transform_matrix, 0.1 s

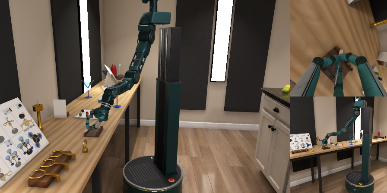R 569 300 53, 54 -29 -79, -6 -95 30, 1, tips 0 -6 151, 12 7 152, -5 3 151. Base. Camera 775 1612 593, -38 -89 -25, -92 39 1
matrix: 0.839 -0.059 0.540 0.569 0.118 -0.951 -0.286 0.300 0.531 0.304 -0.791 0.053; gripper: 0.001; thumb: 0.000 -0.006 0.151; index: 0.012 0.007 0.152; middle: -0.005 0.003 0.151
base: 0.000 0.000 0.000

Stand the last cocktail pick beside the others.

matrix: 0.839 -0.059 0.541 0.572 0.118 -0.950 -0.287 0.298 0.531 0.305 -0.790 0.058; gripper: 0.000; thumb: 0.000 -0.005 0.150; index: 0.010 0.006 0.150; middle: -0.004 0.002 0.151
